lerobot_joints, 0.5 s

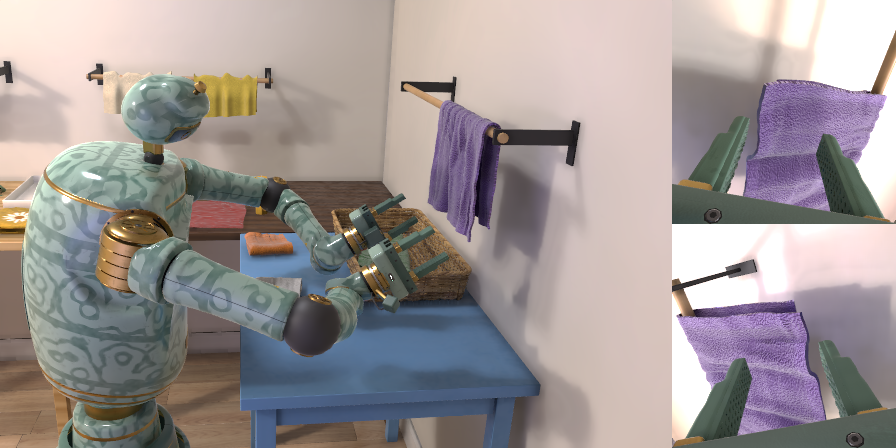R joints 89 29 -101 100 -17 -104 54, 653 -110 269, 85 -1 52, 52 1 -85, 55. L joints 86 31 -97 101 -22 -98 50, 655 118 268, 85 -1 53, -53 0 85, 55. Torso joints 235. Base. Camera 258 -1242 715, 16 93 -33, 99 -16 4
{"right_j1.pos": 89.3, "right_j2.pos": 28.8, "right_j3.pos": -101.3, "right_j4.pos": 100.4, "right_j5.pos": -17.1, "right_j6.pos": -103.5, "right_j7.pos": 53.6, "right_grip.pos": 50, "left_j1.pos": 85.9, "left_j2.pos": 30.9, "left_j3.pos": -97.1, "left_j4.pos": 100.7, "left_j5.pos": -22.4, "left_j6.pos": -98.4, "left_j7.pos": 50.2, "left_grip.pos": 50, "t1.pos": 235.5, "forward.pos": 0.0, "left.pos": 0.0, "turn_left.pos": 0.0}

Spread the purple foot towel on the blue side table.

{"right_j1.pos": 91.5, "right_j2.pos": 26.2, "right_j3.pos": -101.0, "right_j4.pos": 92.8, "right_j5.pos": -17.5, "right_j6.pos": -97.8, "right_j7.pos": 54.3, "right_grip.pos": 50, "left_j1.pos": 89.4, "left_j2.pos": 28.3, "left_j3.pos": -98.3, "left_j4.pos": 93.1, "left_j5.pos": -21.8, "left_j6.pos": -93.9, "left_j7.pos": 52.5, "left_grip.pos": 50, "t1.pos": 233.9, "forward.pos": 0.0, "left.pos": 0.0, "turn_left.pos": 0.0}
